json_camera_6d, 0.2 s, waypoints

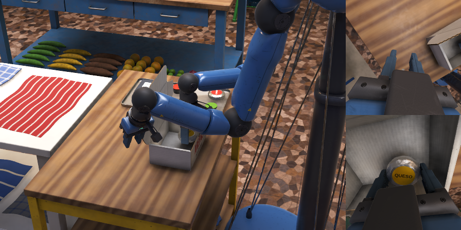R 57 75 2023, 1 85 53, 29 -51 81, 73. L -133 84 1742, -22 58 78, 84 -29 45, 32. Base. Camera 1184, -1 -85 -53
{"right": {"position": [0.057, 0.075, 2.023], "rotation": [-0.957, -0.146, 0.252, 0.291, -0.509, 0.810], "gripper": 0.073}, "left": {"position": [-0.133, 0.084, 1.742], "rotation": [-0.493, -0.758, 0.427, 0.842, -0.293, 0.453], "gripper": 0.032}, "base": [0.000, 0.000, 0.000]}

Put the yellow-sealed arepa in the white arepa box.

{"right": {"position": [0.057, 0.092, 2.033], "rotation": [-0.957, -0.147, 0.251, 0.291, -0.507, 0.811], "gripper": 0.071}, "left": {"position": [-0.133, 0.084, 1.742], "rotation": [-0.493, -0.758, 0.427, 0.842, -0.293, 0.453], "gripper": 0.032}, "base": [0.000, 0.000, 0.000]}
